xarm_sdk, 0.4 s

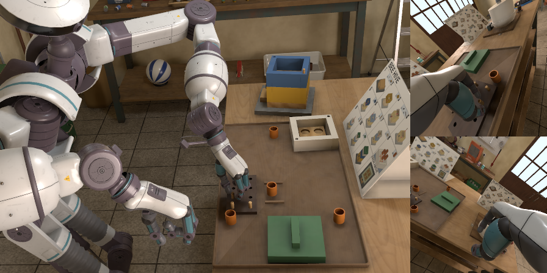R 396 -499 281, -1 0 -100, 99 -13 -1, 21, tips 21 29 153, 23 86 155, 9 55 93. L 546 -99 41, 0 0 -100, -71 71 0, 10, tips 21 -36 153, 23 -79 155, 9 -54 93. Base. Camera 516 -1236 1054, -3 82 -57, 99 -4 -10
right.set_servo_cartesian([395.8, -498.6, 280.6, -179.6, 0.3, 82.7])
right.set_gripper_position(148)
right.move_thumb(20.8, 29.4, 153.0)
right.move_index(22.6, 86.4, 154.6)
right.move_middle(8.9, 54.8, 92.9)
left.set_servo_cartesian([546.2, -99.1, 41.2, 179.8, -0.1, -135.0])
left.set_gripper_position(72)
left.move_thumb(20.7, -36.2, 153.4)
left.move_index(23.4, -79.2, 154.6)
left.move_middle(8.7, -54.2, 92.6)
base.move(0.0, 0.0, 0.0)

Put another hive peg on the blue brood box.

right.set_servo_cartesian([395.8, -498.6, 280.5, -179.6, 0.3, 82.7])
right.set_gripper_position(147)
right.move_thumb(20.9, 29.1, 153.1)
right.move_index(22.6, 86.2, 154.5)
right.move_middle(8.9, 54.9, 93.1)
left.set_servo_cartesian([546.1, -99.1, 41.3, 179.8, -0.1, -135.0])
left.set_gripper_position(4)
left.move_thumb(21.1, -44.3, 153.4)
left.move_index(23.5, -73.6, 154.7)
left.move_middle(8.7, -53.9, 91.9)
base.move(0.2, 0.0, 0.0)
